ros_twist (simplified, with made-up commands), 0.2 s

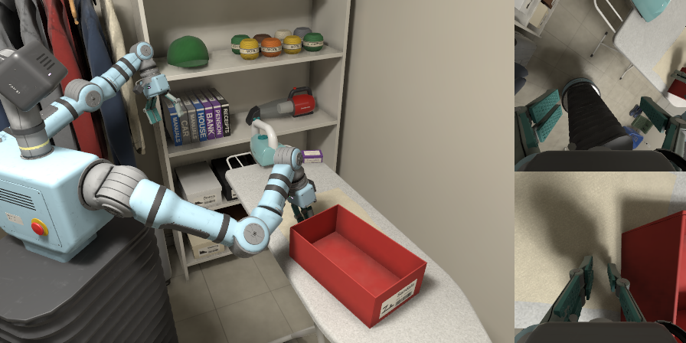R 383 -533 905, 10 -26 -96, -54 -82 17, 24. L 520 18 1101, -8 -35 -93, -12 -93 35, 120. Camera -481 -766 1624, 78 36 -52, 40 -92 -3

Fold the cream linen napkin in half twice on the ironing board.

right_twist: {linear: {x: -0.002, y: -0.003, z: 0.002}, angular: {x: -0.01, y: 0.01, z: 0.00}}
right_gripper: {position: 0.025}
left_twist: {linear: {x: 0.000, y: 0.000, z: 0.000}, angular: {x: 0.00, y: 0.00, z: 0.00}}
left_gripper: {position: 0.120}
